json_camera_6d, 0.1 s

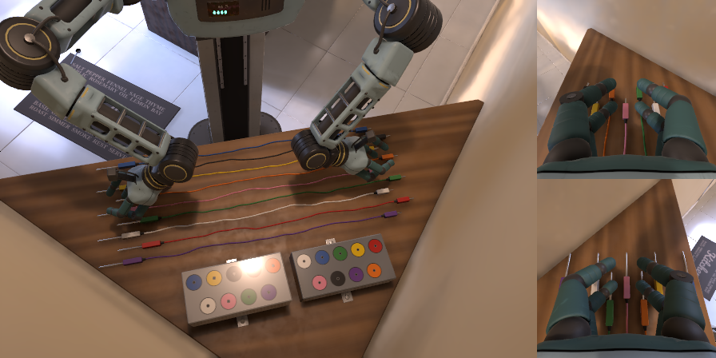R -337 52 883, -74 40 54, -19 -89 40, 27, tips 19 -21 131, 19 21 131, -19 21 131, -19 -21 131. L 274 -50 953, 84 5 54, 19 90 -39, 26, tips 19 21 131, 19 -21 131, -19 -21 131, -19 20 131. Base. Camera 906, 5 -42 -91
{"right": {"position": [-0.337, 0.052, 0.883], "rotation": [-0.646, -0.194, -0.738, -0.192, -0.895, 0.403], "gripper": 0.027, "thumb": [0.019, -0.021, 0.131], "index": [0.019, 0.021, 0.131], "middle": [-0.019, 0.021, 0.131], "ring": [-0.019, -0.021, 0.131]}, "left": {"position": [0.274, -0.050, 0.953], "rotation": [0.503, -0.434, -0.747, 0.191, 0.899, -0.394], "gripper": 0.026, "thumb": [0.019, 0.021, 0.131], "index": [0.019, -0.021, 0.131], "middle": [-0.019, -0.021, 0.131], "ring": [-0.019, 0.020, 0.131]}, "base": [0.000, 0.000, 0.000]}

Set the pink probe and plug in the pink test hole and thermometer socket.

{"right": {"position": [-0.337, 0.053, 0.885], "rotation": [-0.647, -0.194, -0.738, -0.192, -0.895, 0.403], "gripper": 0.026, "thumb": [0.019, -0.021, 0.131], "index": [0.019, 0.021, 0.131], "middle": [-0.019, 0.021, 0.131], "ring": [-0.019, -0.021, 0.131]}, "left": {"position": [0.274, -0.046, 0.961], "rotation": [0.501, -0.442, -0.744, 0.197, 0.896, -0.399], "gripper": 0.026, "thumb": [0.019, 0.021, 0.131], "index": [0.019, -0.021, 0.131], "middle": [-0.019, -0.021, 0.131], "ring": [-0.019, 0.021, 0.131]}, "base": [0.000, 0.000, 0.000]}
